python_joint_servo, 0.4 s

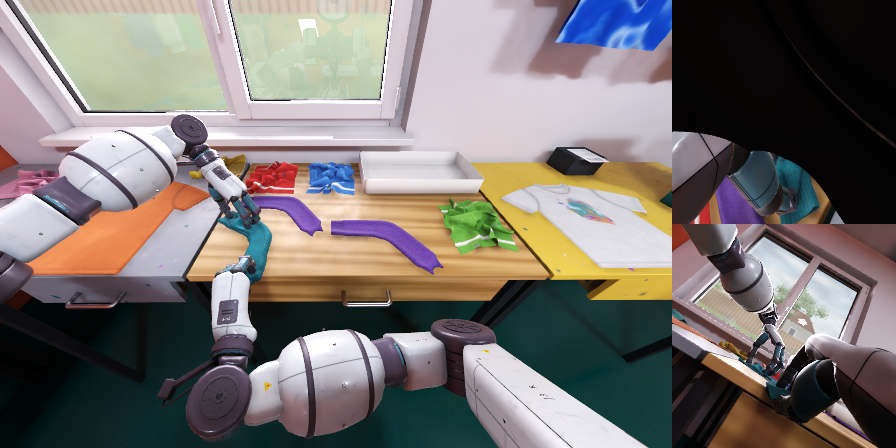R joints 80 10 -92 120 -49 -99 76, 577 218 769, 80 10 -59, 58 6 81, 11, tips 22 41 154, 30 72 155, 6 73 155. L joints 106 46 -63 74 111 -98 -89, 783 296 783, 0 0 -100, 46 89 0, 60, tips 21 -18 153, 30 -98 154, 6 -99 154. Torso joints 268. Base. Head 0 42. Camera 265 0 1223, 74 0 -67, 0 -100 0
right.servo_j([1.390, 0.170, -1.600, 2.101, -0.854, -1.719, 1.331])
right.gripper.move(0.011)
right.move_thumb(0.022, 0.041, 0.154)
right.move_index(0.030, 0.072, 0.155)
right.move_middle(0.006, 0.073, 0.155)
left.servo_j([1.847, 0.806, -1.105, 1.293, 1.929, -1.702, -1.557])
left.gripper.move(0.060)
left.move_thumb(0.021, -0.018, 0.153)
left.move_index(0.030, -0.098, 0.154)
left.move_middle(0.006, -0.099, 0.154)
torso.move(0.268)
base.move(0.000, 0.000, 0.000)
head.move(0.001, 0.732)

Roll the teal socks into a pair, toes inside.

right.servo_j([1.390, 0.169, -1.598, 2.104, -0.854, -1.722, 1.326])
right.gripper.move(0.001)
right.move_thumb(0.022, 0.051, 0.153)
right.move_index(0.030, 0.063, 0.155)
right.move_middle(0.006, 0.065, 0.154)
left.servo_j([1.847, 0.805, -1.107, 1.293, 1.925, -1.700, -1.557])
left.move_thumb(0.021, -0.018, 0.154)
left.move_index(0.030, -0.098, 0.155)
left.move_middle(0.006, -0.098, 0.155)
